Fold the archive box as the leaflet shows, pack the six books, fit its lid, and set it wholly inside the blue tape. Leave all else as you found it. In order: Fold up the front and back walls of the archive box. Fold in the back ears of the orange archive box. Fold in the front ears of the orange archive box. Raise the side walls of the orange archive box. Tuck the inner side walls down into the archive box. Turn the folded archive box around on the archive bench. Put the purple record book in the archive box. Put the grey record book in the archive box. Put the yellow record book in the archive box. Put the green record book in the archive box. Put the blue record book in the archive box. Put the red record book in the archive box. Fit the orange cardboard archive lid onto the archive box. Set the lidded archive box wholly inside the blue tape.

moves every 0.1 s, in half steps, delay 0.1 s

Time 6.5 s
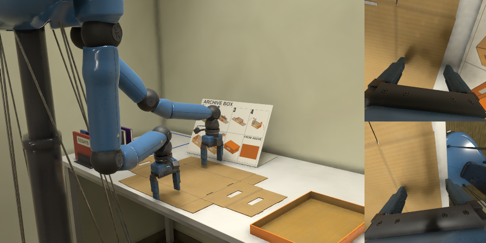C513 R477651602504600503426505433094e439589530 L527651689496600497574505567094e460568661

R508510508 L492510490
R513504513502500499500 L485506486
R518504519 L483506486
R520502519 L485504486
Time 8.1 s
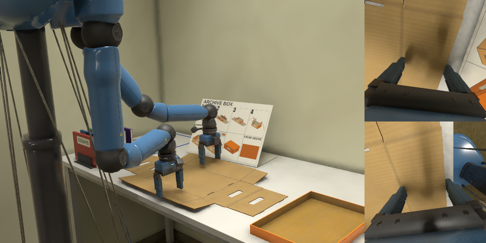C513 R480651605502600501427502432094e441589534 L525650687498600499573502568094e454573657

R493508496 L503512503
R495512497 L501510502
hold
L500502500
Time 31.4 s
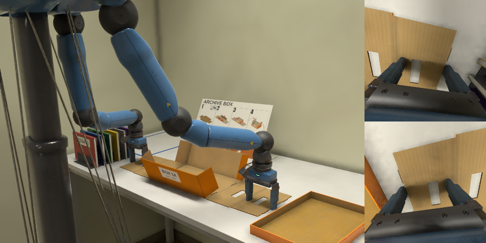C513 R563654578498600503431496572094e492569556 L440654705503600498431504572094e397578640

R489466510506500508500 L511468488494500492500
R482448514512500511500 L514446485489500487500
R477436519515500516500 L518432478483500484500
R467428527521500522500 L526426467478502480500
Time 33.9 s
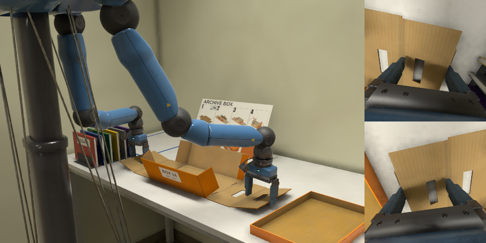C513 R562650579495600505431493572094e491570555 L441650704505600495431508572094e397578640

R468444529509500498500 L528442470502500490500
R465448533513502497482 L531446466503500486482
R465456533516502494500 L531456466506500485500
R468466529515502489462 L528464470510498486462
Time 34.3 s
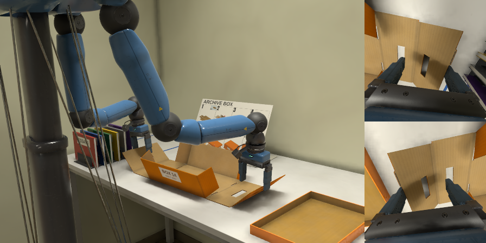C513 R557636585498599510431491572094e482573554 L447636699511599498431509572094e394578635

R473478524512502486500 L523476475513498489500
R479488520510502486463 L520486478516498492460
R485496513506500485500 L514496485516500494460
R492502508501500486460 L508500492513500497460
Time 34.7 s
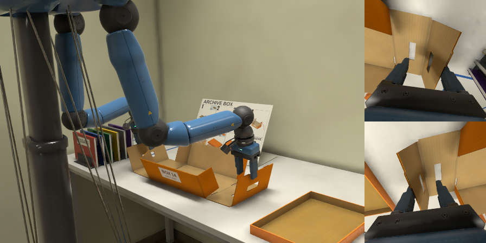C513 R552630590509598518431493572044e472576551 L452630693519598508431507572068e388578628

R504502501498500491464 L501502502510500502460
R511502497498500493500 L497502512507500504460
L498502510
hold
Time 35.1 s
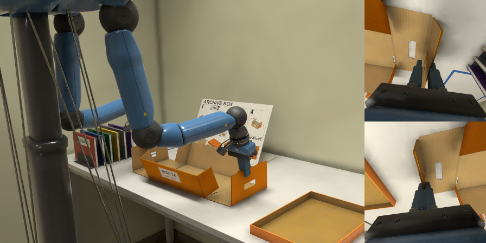C513 R552630590516597518430499572003e468577550 L452630693518597516431501572018e386577626

R502498500
hold
hold
hold
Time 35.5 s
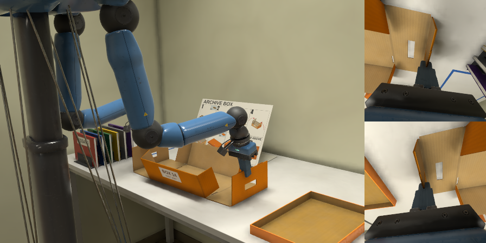C513 R552631590517597517430499572002e468577550 L452631694518597516431501572002e386577626

R500480502 L502480499
R499456506 L505456495
R491436512 L511436488
R483426519 L519426482
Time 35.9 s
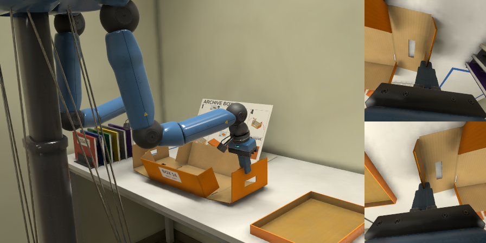C513 R552626591517597517430499572002e469577551 L452626693518597517431501572002e386577627

R468422531 L532422469
R457424543 L543424457
R448436553 L552434447
R440450562500500500500 L560448440498502500500
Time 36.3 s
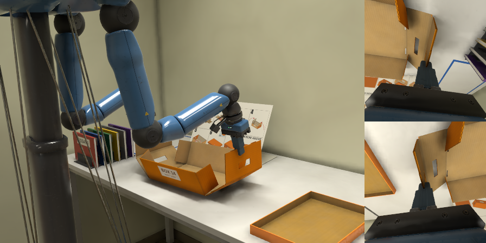C513 R546609597518597516430501572002e468577552 L459609687517597518430499572002e389578630

R434466566497500497500 L566466434501502502500
R434480566495500495500 L570482431506502508500
R448492553497500497500 L573498427513502513500
R465500535500500498500 L573508427518502519500
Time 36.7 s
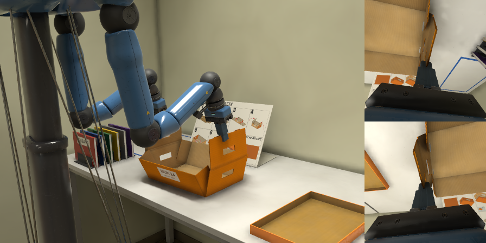C513 R533601611521597512430506571002e466577555 L472601673513597522430493571002e397578635

R476504523500502500500 L568518432520502521500
R481504520500502500500 L558522440518502519500
R488500514 L541522457512502511500
L525518475503502505500
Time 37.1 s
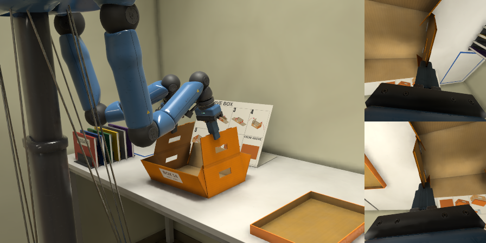C513 R527602617525596509431511571002e464577556 L486604659496592539434468568002e413576634

R497498505 L511510488
R499498504 L501504496
R507498496505502505500 L489496510488502489500
R519496482508502508500 L473488526482502481500
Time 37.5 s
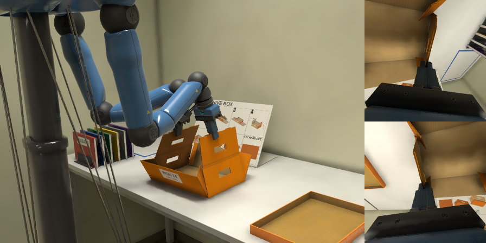C513 R526602617525596509430511571002e464577556 L489606655492590543435463566004e417575633

R540496460512502511500 L450480552474502473500
R562498441515502514500 L429478571469502468500
R567506434517502516500 L416488583468500470500
R565516436517502516500 L414500584472500473500
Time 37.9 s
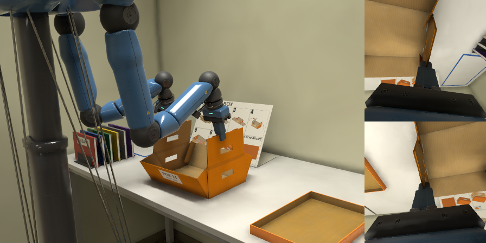C513 R532601611519597515430502571002e467577554 L482603663505595530432481571002e403577636

R559526442517502516500 L424512574477500476500
R553530449517502516500 L436518561482500481500
R544530455515502514500 L451520548487500487500
R535526465512502511540 L465520535490500489540
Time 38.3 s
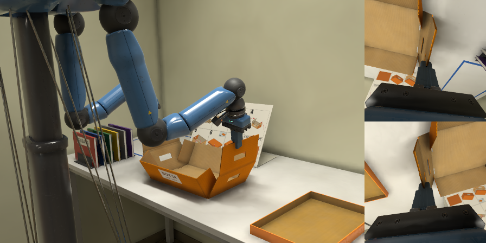C513 R546606597505595529431482570002e473576552 L464604682525596509431511571002e391578632

R519516480507502506540 L477512519495500495540
R506502493502500500540 L490504508500500500540
R500498498499500498540 L496500501502500500540
R498500500499502498531 L498498500500500500540
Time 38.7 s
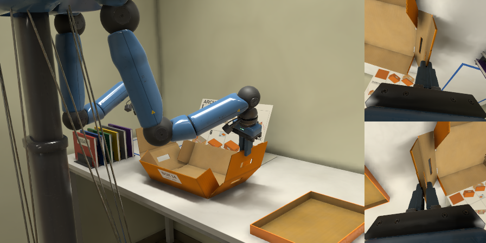C513 R551610592499593535433473569019e477575551 L459607686529595505431518571009e390578630

R498500500500502500500 L498498500500500500527
hold
L500500500
R500496498499502498500 L500496502504504501494
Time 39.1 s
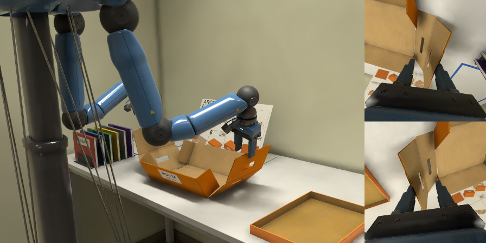C513 R551610592500594535433474569050e476575551 L459607686530595505432518571050e389578629

R501472486489518485500 L496474507525520508500
R501452471482536473540 L502454511546540515500
R498464456488550481540 L536466503543556517500
R496490441501558496540 L575492496533564516500
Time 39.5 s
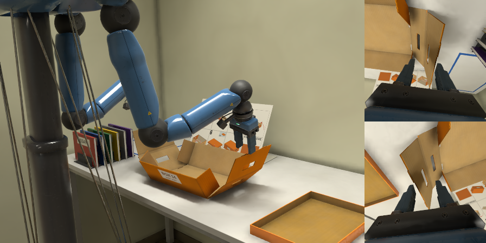C513 R551604589514595527441486580050e471576550 L459602688526595518443500582048e388578629

R498510432511562507540 L600508493525568516500
R501522428516566512530 L611514492520570517500
R500528430517566514500 L611518492516568518500
R496530431517566514500 L607524493512564519500
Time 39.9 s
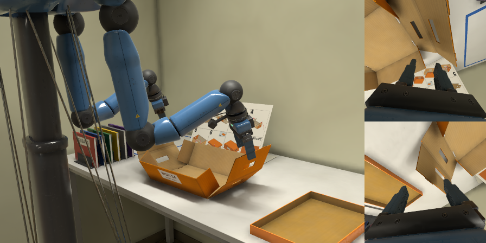C513 R550605574524594523484480597093e463577547 L479602686525593525492476597044e399578637

R492534440515566514500 L600532495503558521500
R489542454515564514500 L597540499496552524500
R488550472514562512500 L594546504490546526500
R487558487512560511500 L589550505486542525500
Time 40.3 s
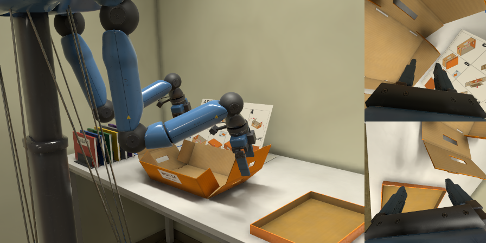C513 R549613562525594523535469589094e457578545 L502609685519596519539475589044e419573644

R489556495510554509500 L577544506485534521500
R490548500509544506500 L561536504486528517500
R488542499509538506500 L552530504487526513500
R490534500507532504500 L542524504489520510500
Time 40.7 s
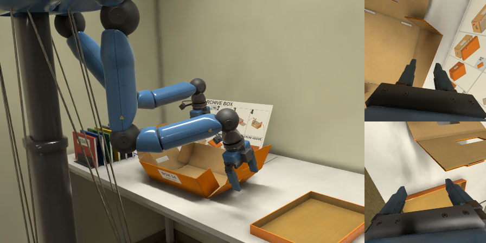C513 R546625560527594520569466565094e451578545 L519619685505600505565493576044e441562653

R494518501 L522512503495510505500
R498504501500504500500 L504502501498502501500
R500498500
hold
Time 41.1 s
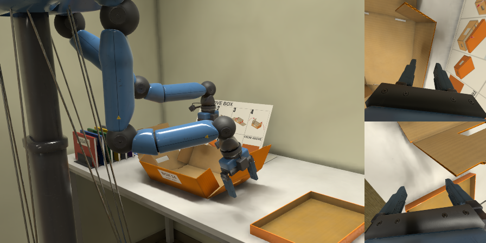C513 R545630560528594519578466553094e449578545 L525622686500600500572500569044e451554656

hold
R483500519 L501538494
R466500537 L502576490500500500460
R462500538 L500578492500500500460
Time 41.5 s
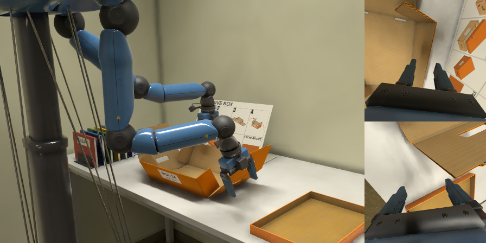C513 R544629562528594519578466553094e448578544 L525625685500600500572500569044e451553656

R467498533 L499560498500500498460
R468498531 L497530497500500498466
R465500535 L490508491
R460502540 L488508489
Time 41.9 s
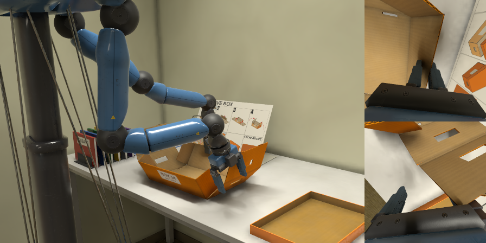C513 R536629569529594519578466553094e441577542 L525637684500600500572500569019e455549658

R456502545 L486510488
R454502546 L481514483
R450502545 L477518478
R440514545 L472522471
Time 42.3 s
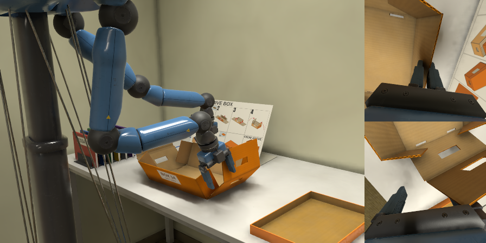C513 R528628578531593519578464552094e436576537 L522635682500600500572500570013e451554655

R445508540 L468528470
R450506537 L473532475
R464506537 L480538483
R492502533502498500500 L486540490
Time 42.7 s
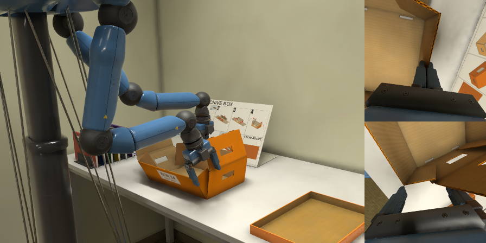C513 R515629587530593519578464552094e433574530 L518633678501600500572499570006e444560652

R517500531505498497500
R533494535506498493500
R536490538509498488500
R532488537512496484500
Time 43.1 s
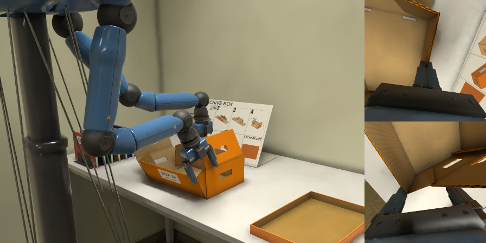C513 R515628592533592522576460551094e435574529 L517633677501600500572500570004e443561651

R524490537512492482493
R508490543512486482500
R491490553512482486487
R476498556502482499500
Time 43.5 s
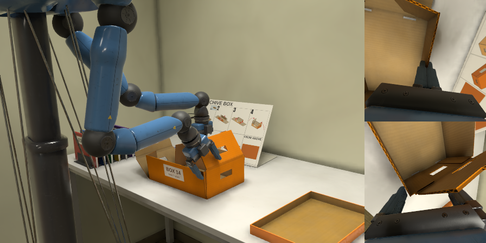C513 R519625600543584532567446551094e436574528 L517633677501600499572500570004e443561651

R468510556490482514495
R470518546483488520500
R478518538483496520500
R490514524488500514500 L495542497
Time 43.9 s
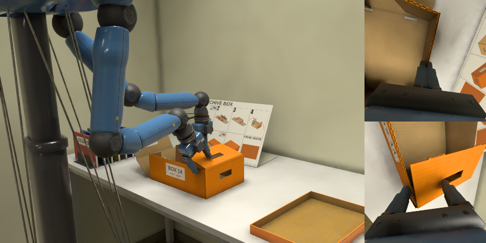C513 R512625609535588532563452561078e442576529 L517632677501600500572499569004e443561651

R499508512496500507500
hold
hold
R506508499497500503500 L491542494
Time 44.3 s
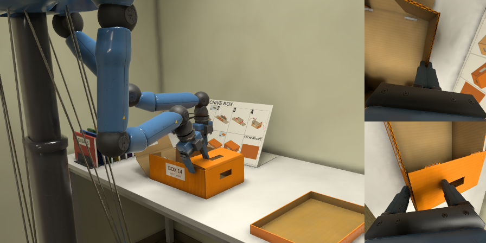C513 R510626612530591528566459563078e445577532 L517632677501600500572500569004e443561651

R505510495497500505497 L490542491
R513514487494500507500 L489542493
R524514479490502508500
R531514475490502508500
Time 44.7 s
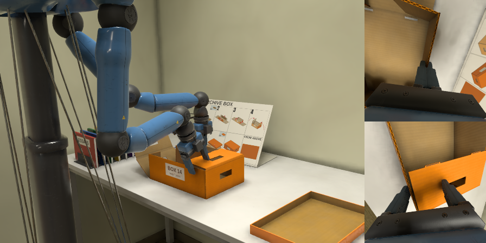C513 R510627611528592528566461564078e445577533 L517632676501600500572499569003e442562651

R533512475494500507500 L493542496499500504533
R524510485
R513508497498500501500
hold
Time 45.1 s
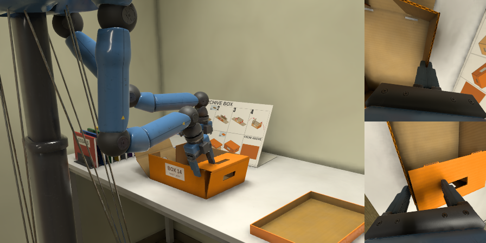C513 R515629605524594524568466565075e445577536 L517632676501600500572499569003e442562651

L491542494
R506508501
hold
hold
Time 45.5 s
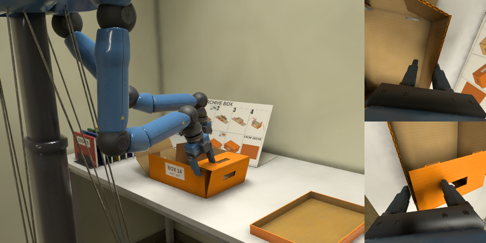C513 R515628605525594524568465565076e445577536 L516633675502600502572497569035e441563650

L498530501
L493488502
L488440507497498503520
L474408521503488495500
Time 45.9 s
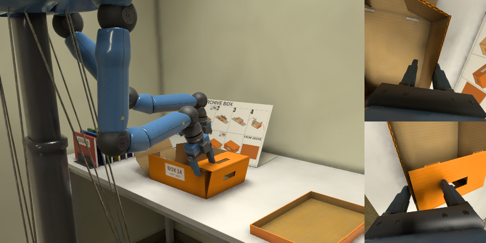C513 R516628605525594524568466565075e445577535 L515632675501600501572498569036e440564649

L449410531512474486500
L428422542515462479500
L416432550517454473500
L411442553515450471500
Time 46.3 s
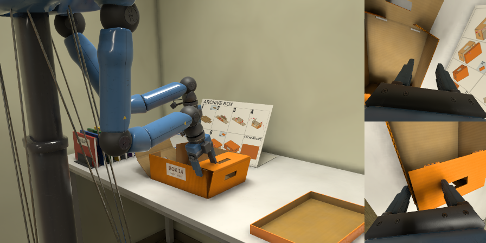C513 R517628606525594524568466565076e445577536 L506613682511599509558486580055e427570647

L410450550511450472500
L402462546504450476500
L393474542497448479500
L386486536492448484500
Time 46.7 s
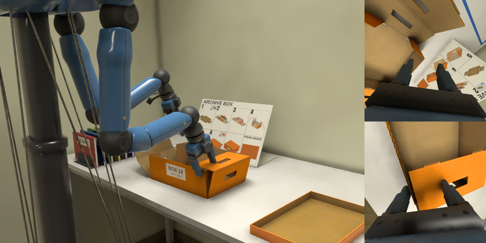C513 R516628606525594524568466565076e445577536 L489603692524595522526472592055e408576642

L385494532487448487500
L384500529484446488500
L382502529484446488500
L384504529484448490500
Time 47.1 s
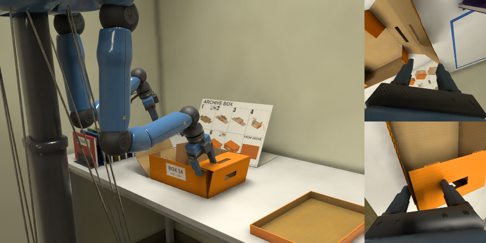C513 R516628606525594524568466565076e445577536 L464600701527593525485479597055e395578635

L391510525483450492500
L406532514479456493500
L425558504476462496500
L444586493473470500500
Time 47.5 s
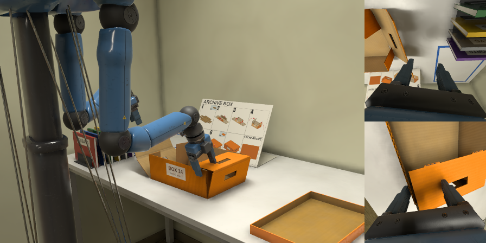C513 R516628606525594524568466565076e445577536 L440602707526594522449494586055e391578628

L463598485471476501500
L480564489481486504500
L495520497
hold
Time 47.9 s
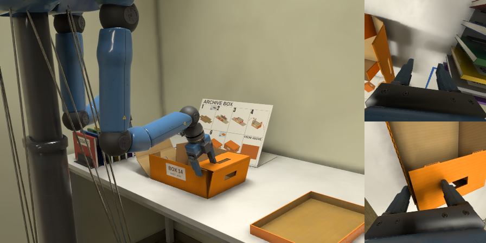C513 R516628606525594524568466565076e445577536 L429621705523597507432511572055e391578627

hold
R499510498 L525496473494500499538
R499512498 L551490451488500499500
L559476442486500499500
